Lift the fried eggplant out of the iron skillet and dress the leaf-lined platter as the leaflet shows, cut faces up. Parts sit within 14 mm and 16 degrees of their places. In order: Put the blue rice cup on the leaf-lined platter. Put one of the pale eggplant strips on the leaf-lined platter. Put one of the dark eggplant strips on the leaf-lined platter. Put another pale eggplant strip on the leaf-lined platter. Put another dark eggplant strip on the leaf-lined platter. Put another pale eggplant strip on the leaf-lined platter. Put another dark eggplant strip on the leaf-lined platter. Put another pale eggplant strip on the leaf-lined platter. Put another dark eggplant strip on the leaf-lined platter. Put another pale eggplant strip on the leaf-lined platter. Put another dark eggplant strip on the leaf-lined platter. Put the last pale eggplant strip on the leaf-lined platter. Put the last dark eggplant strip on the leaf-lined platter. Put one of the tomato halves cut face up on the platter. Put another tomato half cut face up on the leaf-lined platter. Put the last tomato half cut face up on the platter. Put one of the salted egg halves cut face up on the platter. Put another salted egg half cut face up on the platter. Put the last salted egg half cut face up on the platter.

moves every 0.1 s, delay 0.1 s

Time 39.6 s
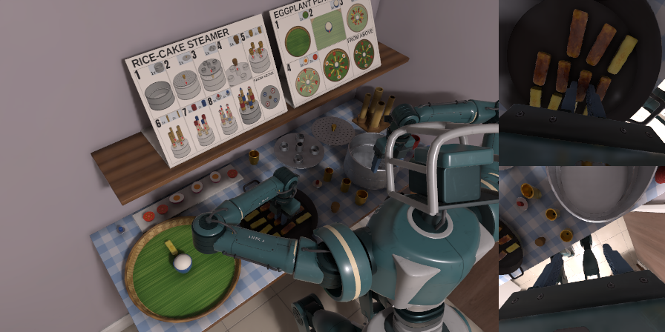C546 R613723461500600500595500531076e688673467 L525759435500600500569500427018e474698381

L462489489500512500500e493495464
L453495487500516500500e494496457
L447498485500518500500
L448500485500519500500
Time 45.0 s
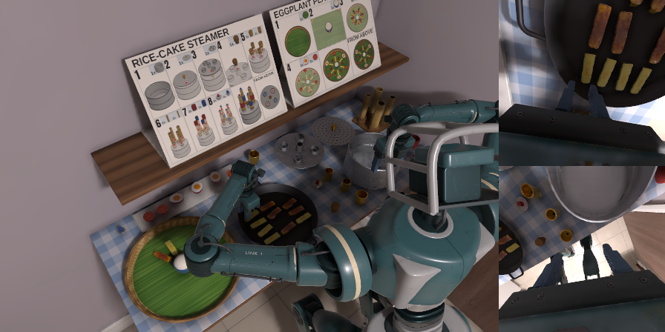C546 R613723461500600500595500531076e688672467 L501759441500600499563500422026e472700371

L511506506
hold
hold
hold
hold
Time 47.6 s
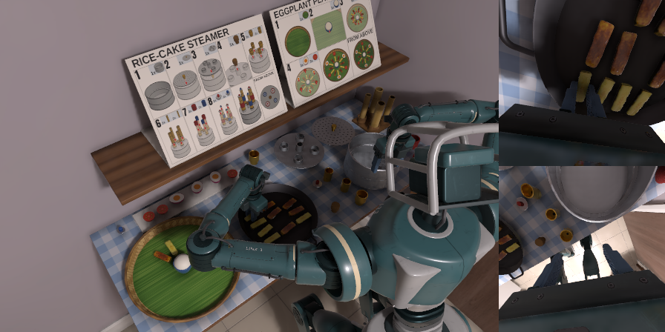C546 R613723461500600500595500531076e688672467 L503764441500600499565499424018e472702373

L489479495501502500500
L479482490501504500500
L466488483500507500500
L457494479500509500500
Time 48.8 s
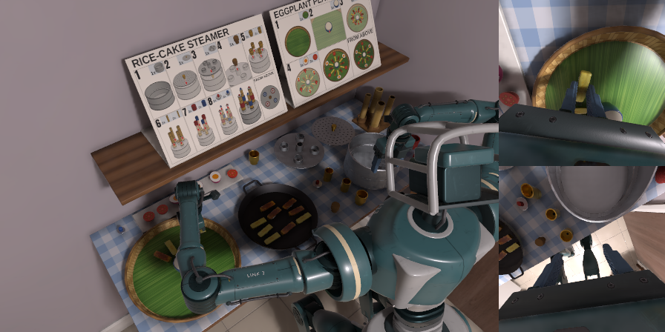C546 R613723461500600500595500531076e688672467 L452756416500600500532500405018e473699344

L456500469500511500500
L460500465500511500500
L466501462500511501500
L474503462499510501500
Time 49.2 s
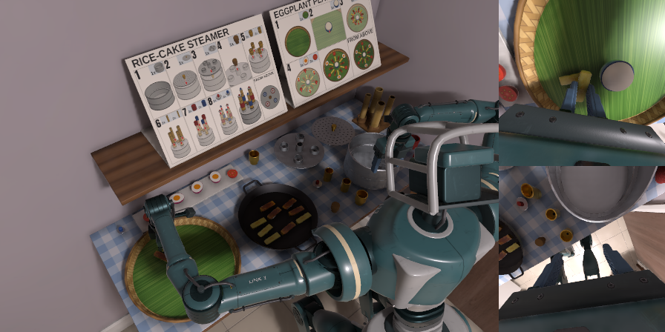C546 R613723461500600500595500531076e688672467 L433756400500600500515500401018e474698338

L483507470499506501500
L490511481500503500500
L495508491
hold
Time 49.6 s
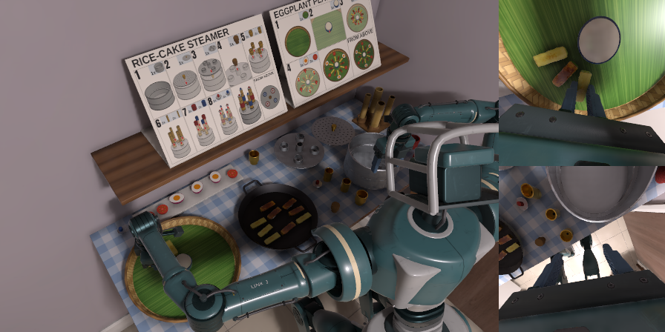C546 R613723461500600500595500531076e688672467 L430760393501600500510500401018e476698334

hold
L501505500
L501511500
L500513500
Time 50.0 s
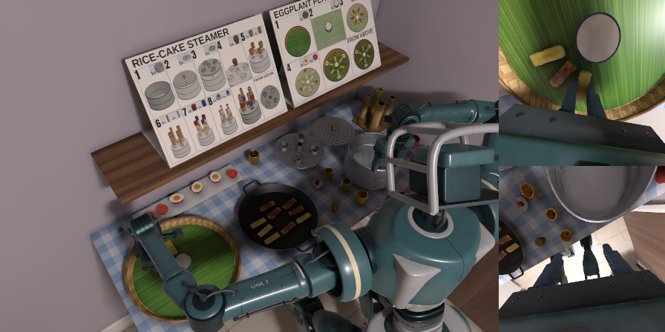C546 R613723461500600500595500531076e688672467 L430762393500600500510500401018e476698334

L500511500
L500507500
L500503500500500500508
hold
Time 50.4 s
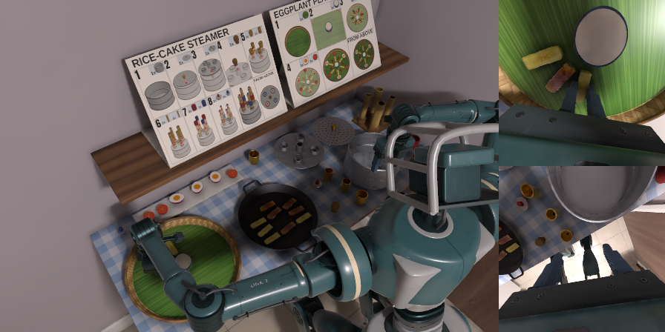C546 R613723461500600500595500531076e688672467 L430765393501600500510500401021e476698335

hold
hold
L500500500
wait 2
L500491501
L501482503
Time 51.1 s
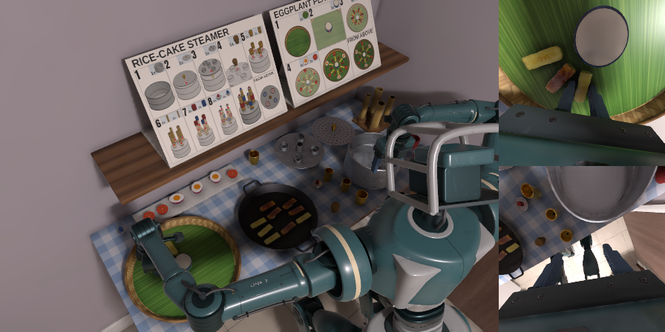C546 R613723461500600500595500531076e688672467 L430764393500600500510500401026e476698334

L506480511500499500500
L513484522500497500500
L521491534500495500500
L529497541500494500500
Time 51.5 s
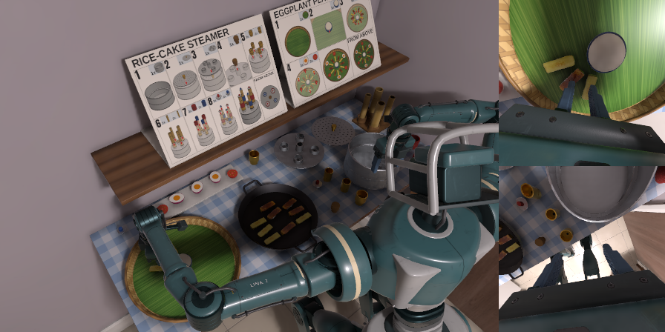C546 R613723461500600500595500531076e688672467 L437757404500600500516500401026e475698338

L537500540500493500500
L543500536500492500500
L546500531500492500500
L548501529500492499500
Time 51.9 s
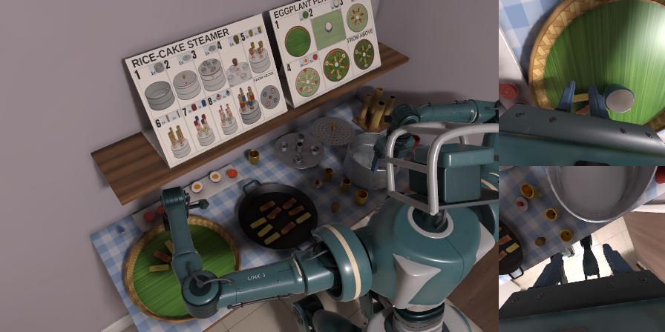C546 R613723461500600500595500531076e688672467 L453757417499600500525500403026e473699345

L548500527500492499500
L549500527500492499500
L550500526500493499500e496500524
L549500526500493500500
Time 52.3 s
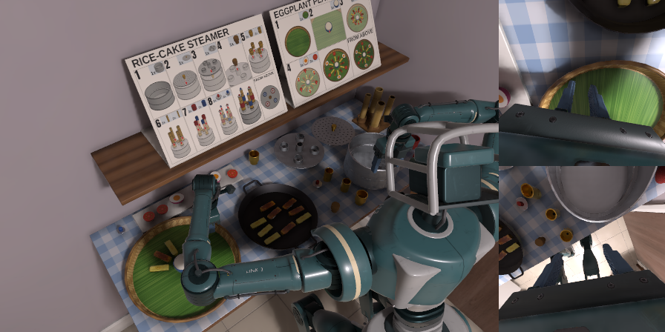C546 R613723461500600500595500531076e688672467 L477757430500600500537500407026e471701354

L549499527501492500500
L549501526500492499500
L549500526500492499500
L549500526500492500500
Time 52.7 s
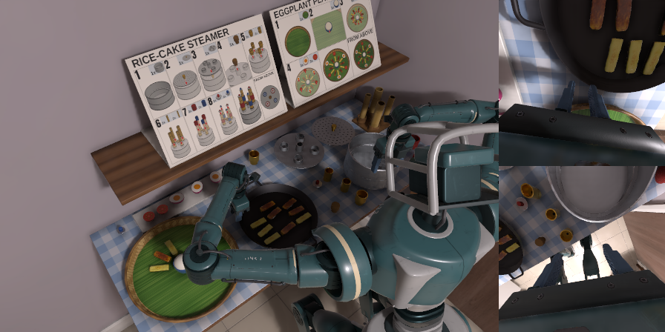C546 R613723461500600500595500531076e688672467 L495757440500600500547500412026e471702368

L548501525500493500500
L545503523500494499500
L534506518500495499500
L522508512500497500500
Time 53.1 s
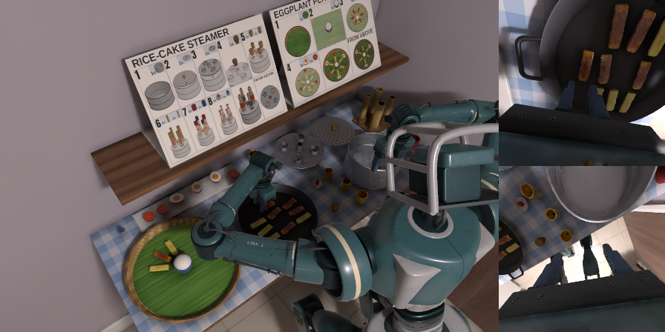C546 R613723461500600500595500531076e688672467 L515759450500600499555499417026e475705385

L511506506
hold
hold
hold
hold
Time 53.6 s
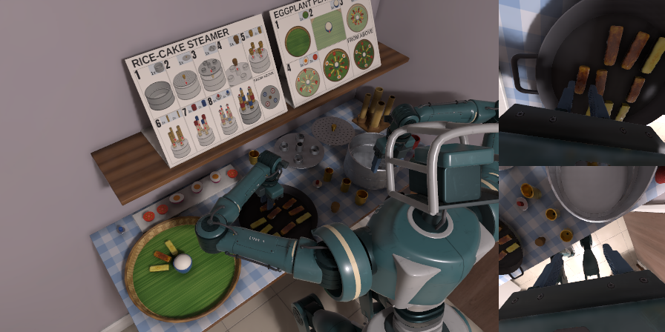C546 R613723461500600500595500531076e688672467 L516760451500600499556500417026e476706387

L496504498
L493508497
L494512497
L497512499500500500497
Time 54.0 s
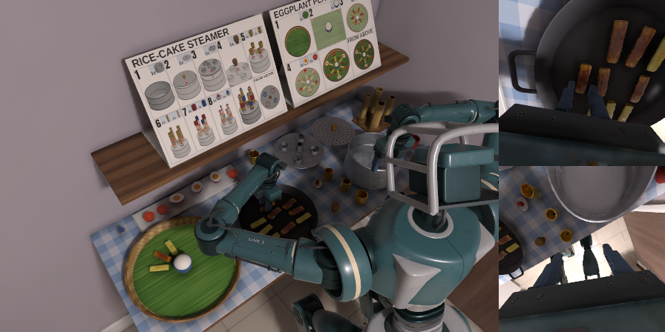C546 R613723461500600500595500531076e688672467 L514763450500600500556500417026e476707386

L500509500
hold
L500501500500500500497
hold
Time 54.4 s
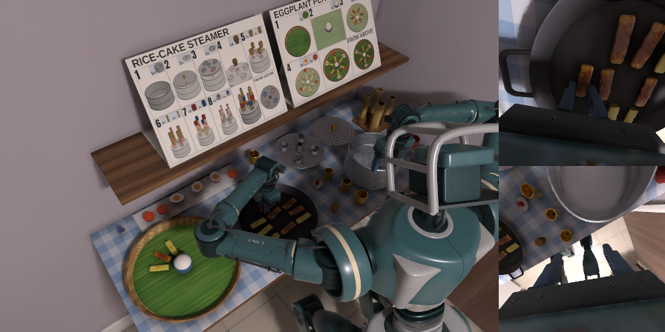C546 R613723461500600500595500531076e688672467 L514765450500600500556499417020e476708385

L500500500500500500497
hold
L500500500500500500497
hold
L500500500500500500497
Le500496501
hold
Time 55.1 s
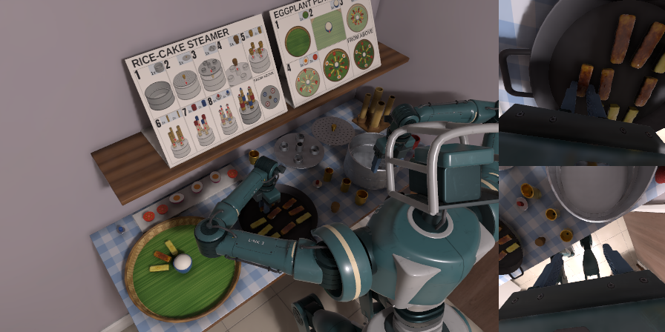C546 R613723461500600500595500531076e688672467 L514765450500600500556499417018e476707386

hold
hold
L500490500
L499478499
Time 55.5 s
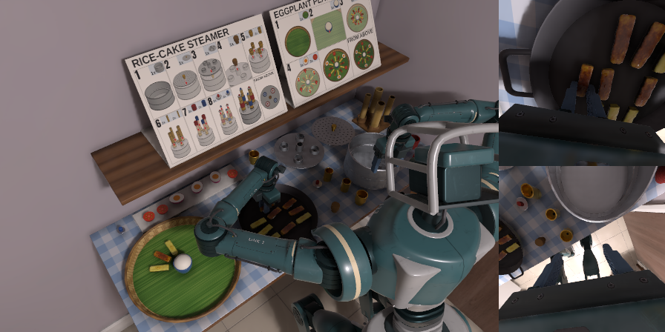C546 R613723461500600500595500531076e688672467 L514764450500600499556499417018e475706386

L497469498
L494466495
L487472489
L479481483500499500500
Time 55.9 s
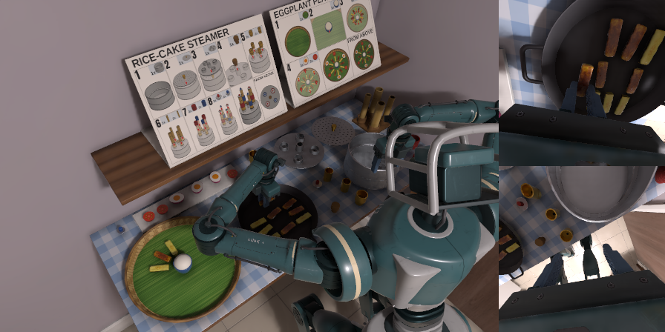C546 R613723461500600500595500531076e688672467 L512752448500600500556500417018e474701382

L469491475
L462498469
L458500465
L458500465
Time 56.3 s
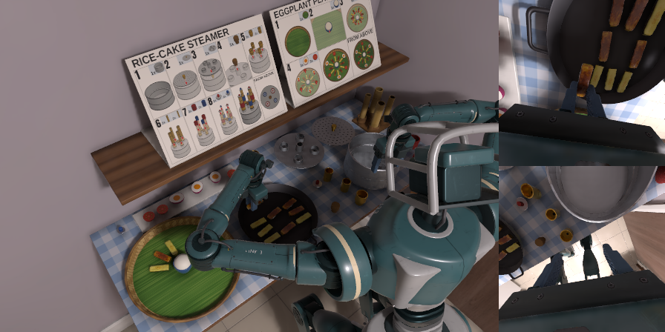C546 R613723461500600500595500531076e688672467 L498748437500600500556500417018e471700364

L457500464500499500500
L457500464
L456500464
L457500465
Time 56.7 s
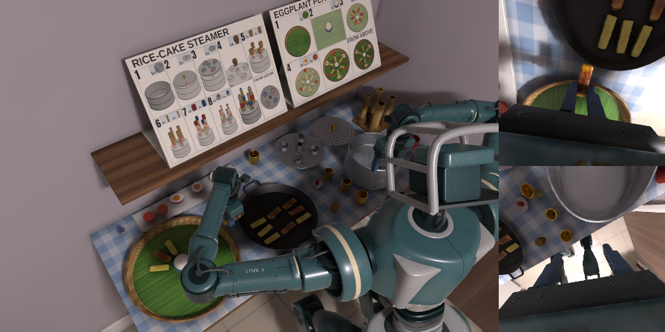C546 R613723461500600500595500531076e688672467 L477748420501600500557500418018e473698345

L456500464
L457500464
L458500465500499501500
L457500465e508498479
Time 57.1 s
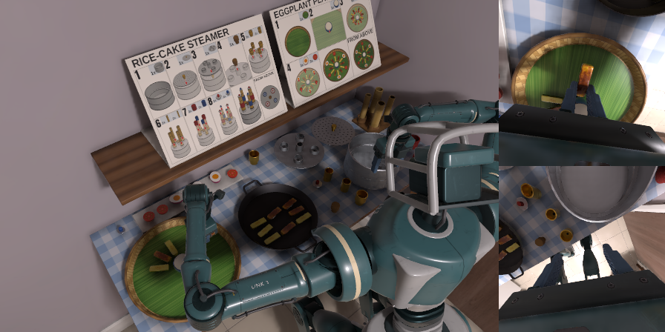C546 R613723461500600500595500531076e688672467 L458748404500600500557500418018e477696331

L457500464e507500483
L457500464e506501486
L460501466
L463503469
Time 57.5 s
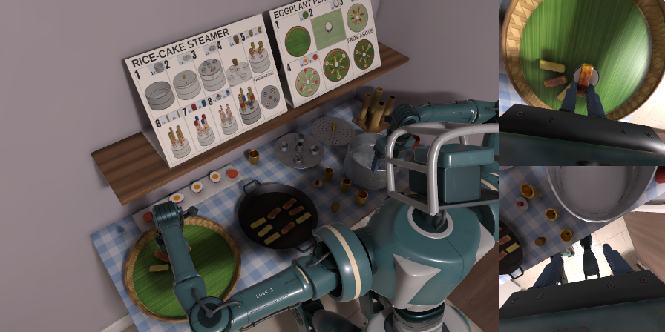C546 R613723461500600500595500531076e688672467 L440748389501600500558500418018e480696325

L471511476499499501500
L481520484
L490525492
L495524496
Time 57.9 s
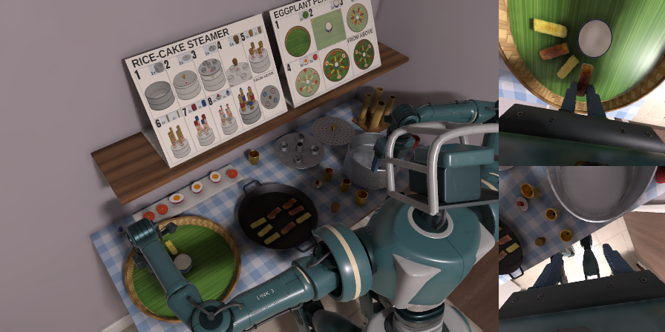C546 R613723461500600500595500531076e688672467 L431754382500600500558500419018e480696325

L499515499
hold
L500500500
hold
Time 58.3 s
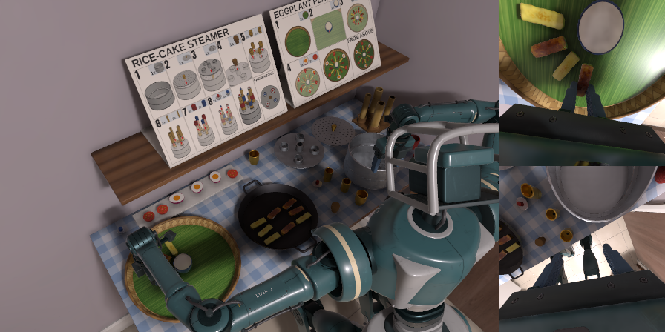C546 R613723461500600500595500531076e688672467 L431760382500600500558500419018e480696325

L500501500
L501505499
L500509498
L500511498
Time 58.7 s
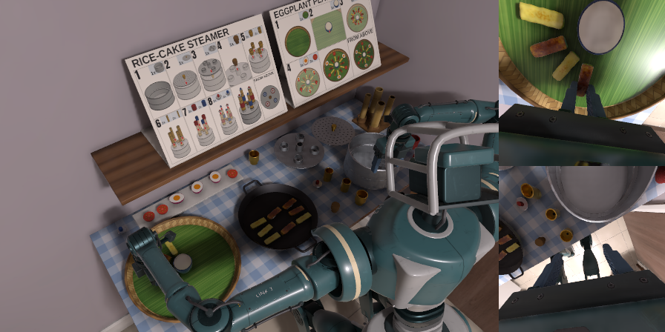C546 R613723461500600500595500531076e688672467 L431762381500600500558500419018e480696325

L500511500
L500508500
L500503500500500500508
L500501500
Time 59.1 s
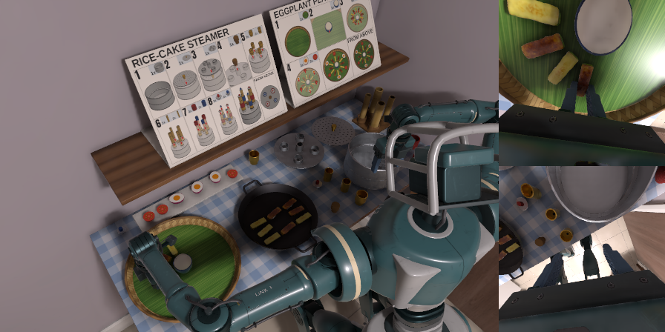C546 R613723461500600500595500531076e688672467 L431765381500600500558500419020e479696326

hold
hold
hold
hold
L500490500
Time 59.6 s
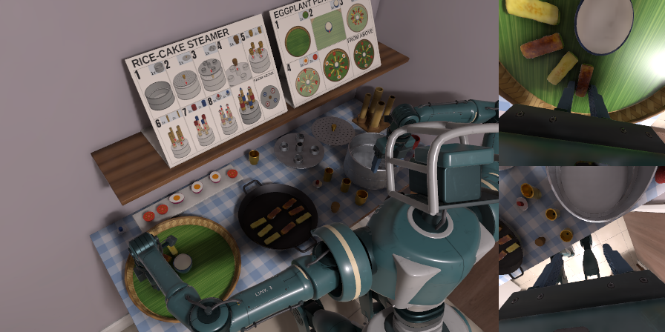C546 R613723461500600500595500531076e688672467 L431765381500600500558500419026e479696326

L501479501
L506472504
L512470509
L522475516
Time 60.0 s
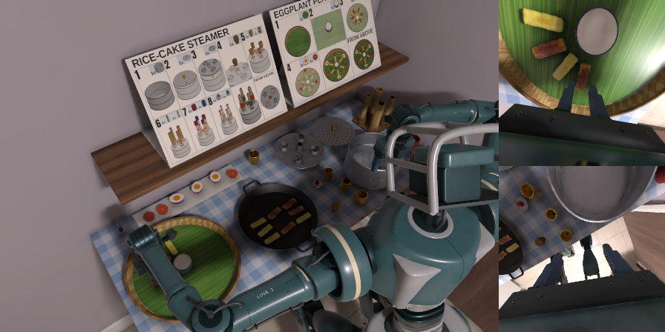C546 R613723461500600500595500531076e688672467 L433754383500600500558500419026e480695324

L533482523500501499500e500503498
L540491528e499504502
L543498531
L545501532500501500500
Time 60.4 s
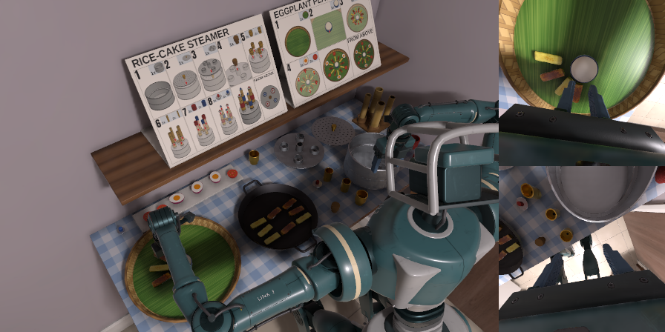C546 R613723461500600500595500531076e688672467 L449749394500600500558500418026e480696325

L545500532
L546500532501501499500
L546500532500501499500
L544500531500501499500
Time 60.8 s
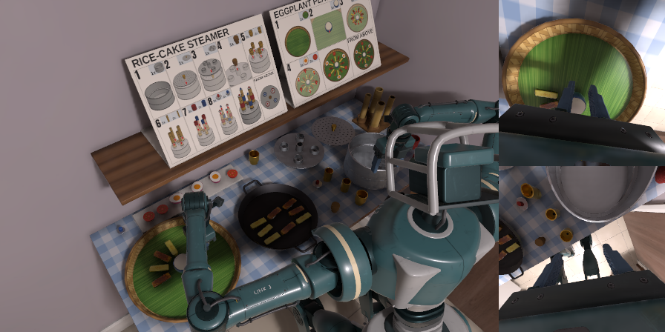C546 R613723461500600500595500531076e688672467 L469749407500600500556500417026e476697333

L544500531500501499500
L544500530
L545500531500501500500
L545501531e492503542
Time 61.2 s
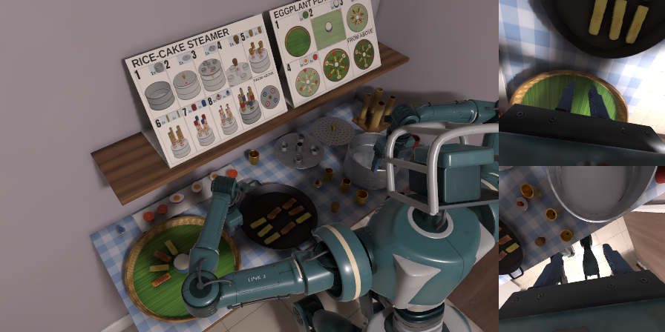C546 R613723461500600500595500531076e688672467 L491749422499600499555500417026e472699347

L543503530500501499500e495502543
L537510526e498503539
L529518519500501500500
L518522512501501500500
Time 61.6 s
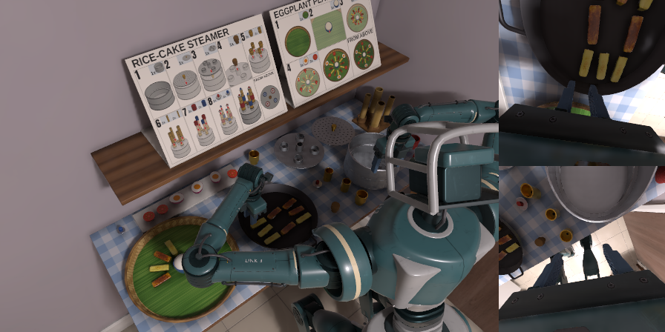C546 R613723461500600500595500531076e688672467 L505755432500600499554500416026e471701364

L509522506
L502513502
hold
L500500500
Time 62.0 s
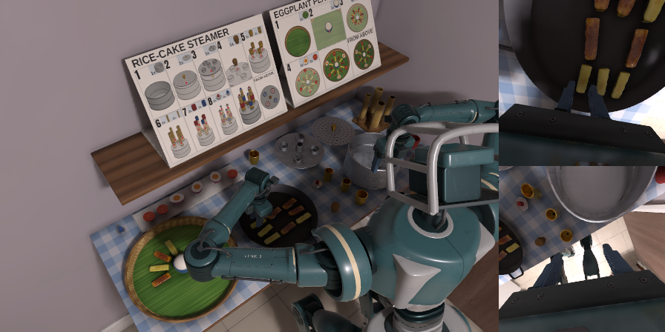C546 R613723461500600500595500531076e688672467 L507759433500600500554500416026e471703367

hold
L500501500
L500505499
L501510499
L501512499
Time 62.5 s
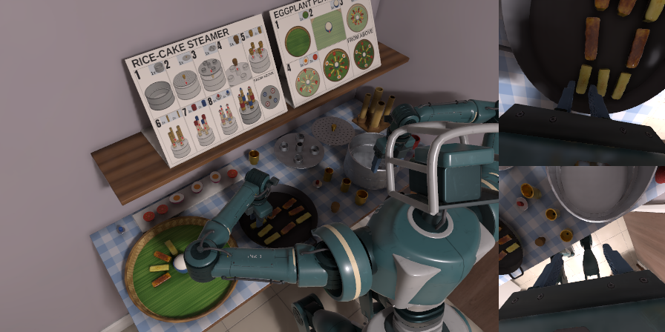C546 R613723461500600500595500531076e688672467 L507762433500600500554500416026e471703366

L500512500500500500497
L500508501
L500504500500500500497
hold
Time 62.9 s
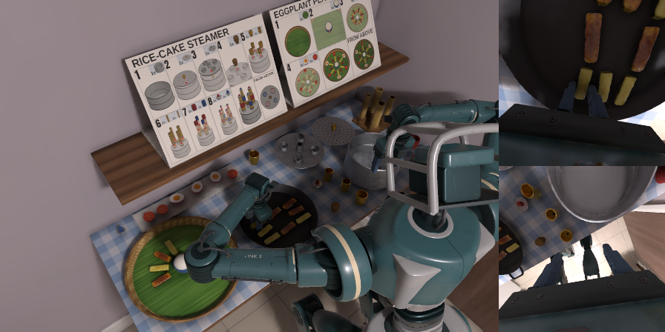C546 R613723461500600500595500531076e688672467 L507765433500600500554500416020e471705367

hold
L500500500500500500497
hold
L500500500500500500497
hold
L500500500500500500497
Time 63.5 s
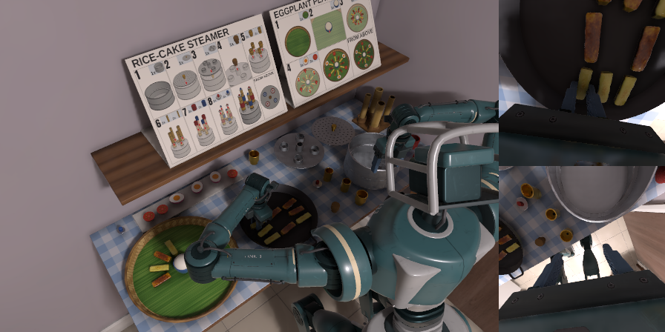C546 R613723461500600500595500531076e688672467 L507765433500600500554500416018e471705366

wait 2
L500490500
L499479500
L496471497
L491468492
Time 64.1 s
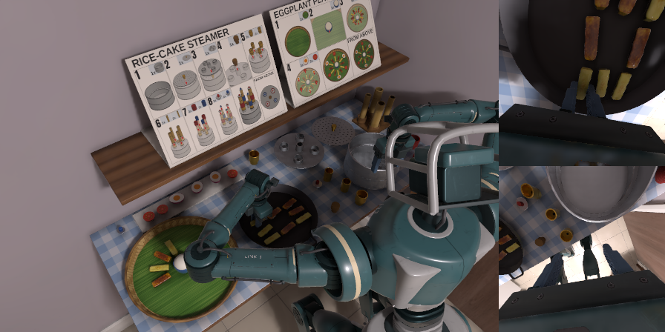C546 R613723461500600500595500531076e688672467 L506758432500600500554500416018e471702365

L482473484500497500500
L473480476500493500500
L465489470500490500500
L461496466500490500500
